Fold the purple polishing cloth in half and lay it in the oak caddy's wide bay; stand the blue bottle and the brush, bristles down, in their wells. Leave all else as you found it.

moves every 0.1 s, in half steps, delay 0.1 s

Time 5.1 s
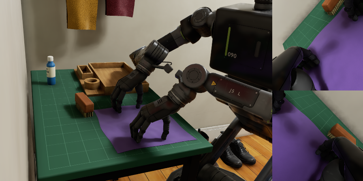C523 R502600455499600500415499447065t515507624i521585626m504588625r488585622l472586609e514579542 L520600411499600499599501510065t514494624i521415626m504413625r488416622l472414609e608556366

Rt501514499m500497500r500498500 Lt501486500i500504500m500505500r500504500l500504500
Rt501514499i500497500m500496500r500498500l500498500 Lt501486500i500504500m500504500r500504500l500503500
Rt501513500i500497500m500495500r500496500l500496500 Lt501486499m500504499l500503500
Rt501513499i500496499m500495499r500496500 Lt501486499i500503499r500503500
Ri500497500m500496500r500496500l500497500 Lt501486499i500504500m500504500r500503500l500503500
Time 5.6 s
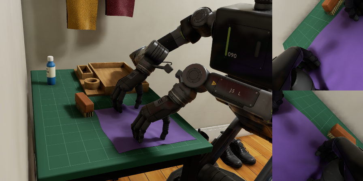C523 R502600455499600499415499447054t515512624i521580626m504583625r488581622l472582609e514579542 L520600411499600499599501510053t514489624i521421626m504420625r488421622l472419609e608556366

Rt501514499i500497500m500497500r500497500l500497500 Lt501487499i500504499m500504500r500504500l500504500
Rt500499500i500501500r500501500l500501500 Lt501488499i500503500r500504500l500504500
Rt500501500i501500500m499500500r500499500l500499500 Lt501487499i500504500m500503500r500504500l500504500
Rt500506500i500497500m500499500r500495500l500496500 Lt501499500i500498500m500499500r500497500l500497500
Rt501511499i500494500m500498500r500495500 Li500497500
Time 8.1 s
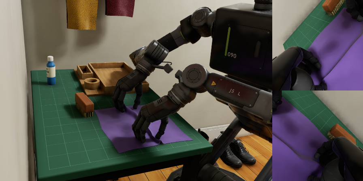C523 R502600455499600499415499447039t515518624i521571625m504573625r488569622l472571609e514579542 L520600411498600499599502510033t515477624i521430625m504429625r488432622l472430609e608556366

Rt501513498i500496499m500498499 Lt501491499
Rt501513498i500497499m500498499r500499500l500499500 Lt501491498i500502500m500502500r500501500l501501500
Ri500497500m500497500r500498500l500498500 Lt501493499r500502500l501502500
Lt501492498i500502500m500502500l500502500
Rt501508499i500498500m500498500r500498500l500498500 Lt501492499i500503500m500502500r500502500l500502500
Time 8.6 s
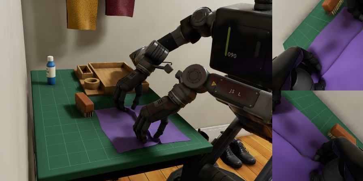C523 R502600455499600499415499447025t515528623i521566624m504569625r488567622l472569609e514579543 L520600411498600499599502510022t515470623i521433624m504432624r488434622l473432609e608556366

Rt501507499i500498500m500498500r500498500l500498500 Lm500502500
Rt501508499i500498500m500498500r500498500l500498500 Lt500496499i500503500m500502500r500502500l500502500
Ri500498500m500498500r500498500l500498500 Lt500499500i500502500m500502500r500503500l500503500
Rt501508498i500498500m500498500r500498500l500497500 Lt500498500i500503500m500503500
Rt501508498i500498500m500497500r500498500 Lt500498500
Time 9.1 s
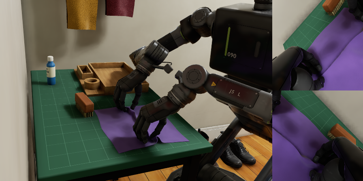C523 R502600455499600499415499447018t516531623i521563624m504566625r488564622l472566609e514579543 L519600411497600499599503510013t516463622i521436625m504436624r488438622l472436609e608557366

Ri500498500r500498500l500498500 Lt500497499i500504499m500502500r500502500l500502500
Rt500505499i500498500m500498500r500498500l500498500 Lt500496499i500504499m500502500
Rm500498500r500498500 Lr500502500l500502500
Ri500499500r500498500l500498500 Lm500502500
Rt500502500i500498500m500498500r500498500 Li500504500r500501500l500501500
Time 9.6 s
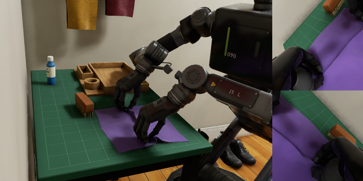C523 R502600454498600499415498447009t516538621i521560624m504564624r488561622l472562609e514579543 L519600411497600500599503510006t516459621i521439624m505437625r488440622l472438609e608557366

Rl500498500 Lt500499500i500503500m500503500r500501500l500501500
Rm500497500 Lr500502500l500501500
Rt500502500i500497500r500498500 Lt500498500i500502499l500502500
Rl501499500 Lm500504499
Rt500502499i500497499m500496499r500498500l501499500 Lt500498500i500501500r500501500
R504502503t500503499r500498500l500498500 L504502500i500501500
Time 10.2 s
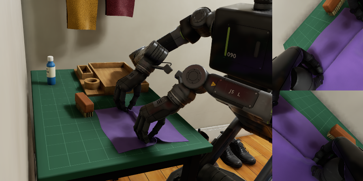C523 R502600454498600499415498447005t516540622i521558625m504562625r488558622l473560609e514579543 L519600411497600499599503510001t516457621i521442624m504439625r488442622l472441609e608557366

R505500502 L504500500l500501500
Lt500499500i500501500m500503500r499501500
Li500502500r499502500l500501500
R502500499 Lt500498500m500502500r500502500l500501500
Li500502500l500502500
Lt499504503i500500502m499503501r500505500l500506500
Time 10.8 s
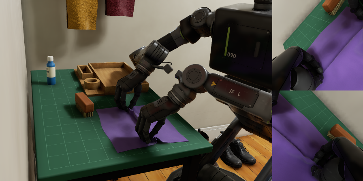C523 R502600455498600499415498447004t516540622i521557624m504561624r488556622l472558609e514579542 L520600411498600499599502510000t516456622i521444624m505443624r487445622l472442609e608556365

Rm500498500 Lt499503503i500501501
Lt499501502i500503501m500504501r500505500l501506500
L503502501t499497501i500505500m500505500r500505500l501504500
Ri500498500m500497499 Lt500496501i500506500m500506500
Lt500496500i500507499m500506500
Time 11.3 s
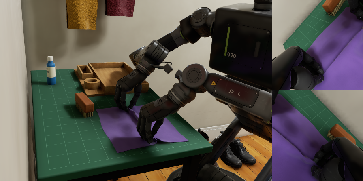C523 R502600455498600499415498447004t516540622i521557624m504560625r488556622l472558609e514579542 L520600411498600499599502510000t515457625i521446627m504449626r487452622l473451610e608556365

Rt500504499r500499500l500499500 Li500506498m500503499
R503498501 Lt500490497i499509497m501504498
Lt501485495i499510497m501505498
Ri500498499 Lt501484494i499510496
R500502500m500497499r500499500 Lm500504498
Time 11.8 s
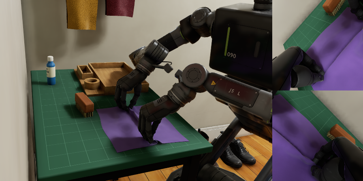C523 R502599455499600499415498447003t517540622i521556624m504560625r488555622l472557609e514579542 L520600411498600499599502510000t514456625i522448626m504452626r487453622l473451610e608556365

hold
Rt499503499 Li498511496
Rl500499500
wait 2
R502486499 L502488499e495484496
R503470501 L502472499e493476492
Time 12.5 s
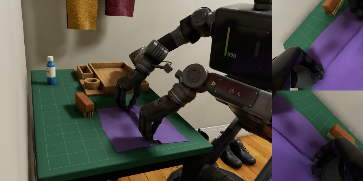C523 R502599455499600499415498447001t516541622i521556624m504558624r488555622l472556609e514579542 L520599411498600499599502510000t515454625i521447626m504453625r487453622l473451610e608556365

R502454499 L502452499e491468491
R503448501 L503446501e492468493
R502450499 L502446499
R503460501 L503460501
R503478501 L501476502t500502500i500503499m500497500r500496500l500496500
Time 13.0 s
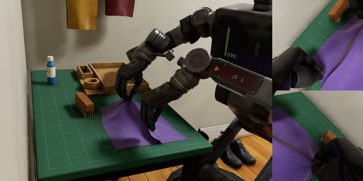C523 R502587455498600499415498447001t516541622i521556624m504558624r488555622l472556609e510576538 L520587411498600499599502510000t515454625i521447626m504453625r487453622l473451610e606549364

hold
hold
Lt500499499i499503499
Lt500498499
Lt500497499
Lt501496499i500503499
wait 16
Lt500498499
hold
Lt500497499
Lm500501500
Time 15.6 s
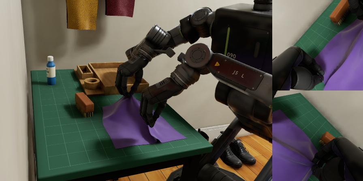C523 R502586455499600499415498447001t516541622i521556624m504558624r488555622l472556609e509575537 L520586411498600499599502510000t515458625i522448626m504450625r487449622l473447610e606549364

hold
hold
hold
hold
Lt501497499
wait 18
Lm500499499
L503504501t500499499i499501499r500499500l500499500
L503506501t500506500i500496499m500493500r500493500l499493500
L501506502t500502500i500498500m500497501r500497500l500497500
L501506502t501507500i500493500m500493501r500493500l500495499
L501506502t500503500i500497500m500497500r500497500l500498500
L501508502t500507500i500493500m500492500r500493500l500493500
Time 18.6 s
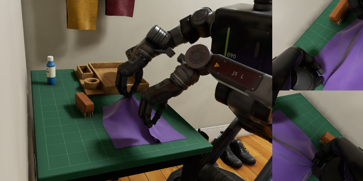C523 R502586455499600499415498447001t516541622i521556624m504558624r488555622l472556609e509575537 L519587412498600499599502510004t515463624i521443626m504443626r487443622l472442609e606549364

Lt500502500i500498500m500498500r500498500l500497500
L501506502t500506500i500494500m500494500r500494500l500493500
L501506502t500502500i500498500m500498500r500498500l500498500
L501508502t500507500i500493500m500493500r500493500l500493500
L501506502t500502500i500498500m500498500r500498500l500498500
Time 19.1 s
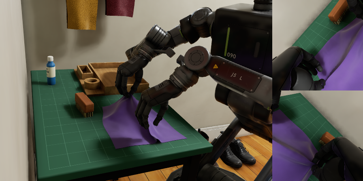C523 R502586455499600499415498447001t516541622i521556624m504558624r488555622l472556609e509575537 L519588412498600499599502510017t515469624i521437626m504437625r487436622l472434609e606550364

L501506502t500507500i500494500m500494500r500494500l500494500
L501506502t500502500i500498500m500498500r500498500l500498500
L501506502t500507500i500493500m500494500r500494500l500494500
L501506502t500502500i500498500m500499500r500498500l500498500
L501506502t501507500i500494500m500494500r500494500l500494500
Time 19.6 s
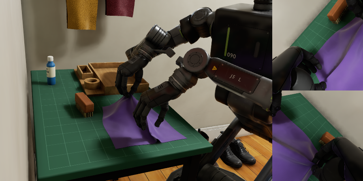C523 R502586455499600499415498447001t516541622i521556624m504558624r488555622l472556609e509575537 L519590412498600499599502510032t514477624i521429626m504429625r487429622l472427609e605551365

L501508502t501502500i500499500m500498500r500498500l500498500
L501512502t500507500i500494500m500493500r500494500l500494500
L501516502t500510500i500490500m500490500r500490500l501493500
L501524502t500510500i500490500m500490500r500490500l500490500
L500530500
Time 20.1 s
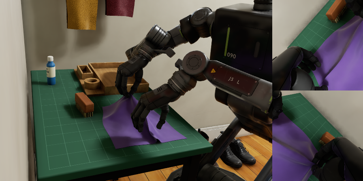C523 R502586455499600499415498447001t516541622i521556624m504558624r488555622l472556609e509575537 L518592413498600499599502510052t515487624i521419626m503419626r487419622l472418610e605553365

L502534499
L503532501
L503528501
L503524501
L502514499
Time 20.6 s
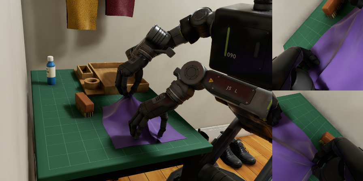C523 R502586455498600499415498447001t516541622i521556624m504558624r488555622l472556609e509575537 L518600413498600499599502510060t515491624i521416626m503416626r487415622l472413609e606556366

hold
hold
Lt500498500i500502500m501502500r500502500l501502500
Lt500494500r500506500l501506500
R502500499 Lt501489500i500504500
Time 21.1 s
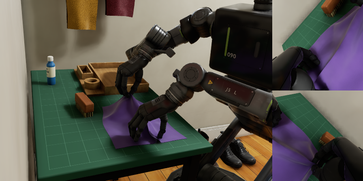C523 R502586455499600499415498447001t516541622i521556624m504558624r488555622l472556609e509575537 L518600413499600500599501510059t515491624i521417626m504416626r487418622l473416610e606556366

Lt501486499i500504499m500503499
Lt501486499i500504499l500501500
Lt501485499i500503500m500504500r500502500l500502500
Lt501485499i500503500m500503500r500503500
Lt501485499m500503500l500503500
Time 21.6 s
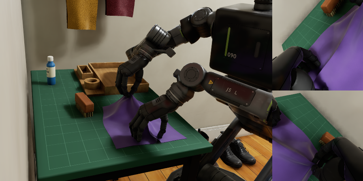C523 R502586455498600499415498447001t516541622i521556624m504558624r488555622l472556609e509575537 L519600413499600500599501510051t515488624i521422625m504420625r487422622l473420609e606556366

Lt500498500i499500500m500500501l500501500
Lt501493500i500502500m500501500r500504500l500504500
Lt500499500i500500501m500502500r500499500l500499500
Lt500494500i500501500m500501500r500503500l500503500
Lt501489499i500503500m500502500
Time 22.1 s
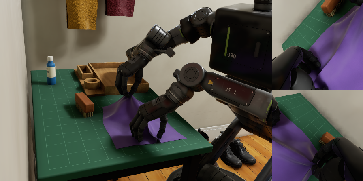C523 R502586455498600499415498447001t516541622i521556624m504558624r488555622l472556609e509575537 L519600413499600500599501510049t515488624i521425625m504423625r487425622l473423610e606556366

Lt501485498i500505499m500502499
Lr500502500l500502500
Lt501485499i500504500m500502500r500502500l500502500
Lt501487499m500502500r500502500l500502500
Lt501487499i500503500m500503500r500502500l500502500
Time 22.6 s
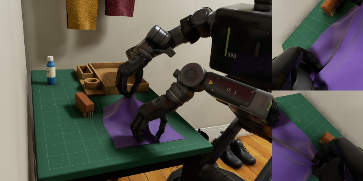C523 R502586455498600499415498447001t516541622i521556624m504558624r488555622l472556609e509575537 L519600413499600500599501510038t515482624i521431625m504426625r487429622l473427609e606556366

Lt501487498i500503499m500503500r500503500l500503500
Lt501487498i500503499m500503500l500503500
Lt501487498r500503500l500503500
Li500502500m500502500
Lt501490499i500502500m500502500r500502500l500502500
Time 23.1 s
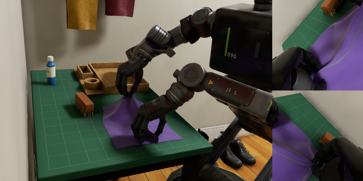C523 R502586455498600499415498447001t516541622i521556624m504558624r488555622l472556609e509575537 L519600413499600500599501510028t515475623i521435624m504430624r487433622l473431610e606556366

Li500502500m500502500r500502500
Lt501490498i500502500m500502500r500502500l500502500
Lt501490498i500502500m500502500r500502500l500502500
Lt501490498i500502500m500502500r500502500l500502500
Lt501492499i500502500m500502500r500502500l500502500
Li500502500m500502500r500502500l500502500
